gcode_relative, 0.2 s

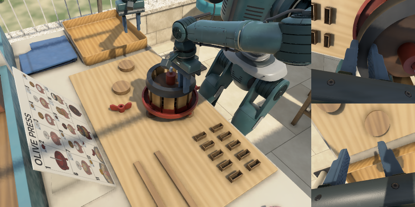R 391 -331 222, 0 0 -100, 98 -18 0, 47. L 393 69 176, 0 9 -100, -1 -100 -9, 17. Base. Camera 768 524 694, -35 -61 -71, -86 51 -1

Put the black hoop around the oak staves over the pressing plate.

T2 G91 G1 X0.0 Y1.2 Z-5.3 A0.0 B0.0 C0.0 S15.6
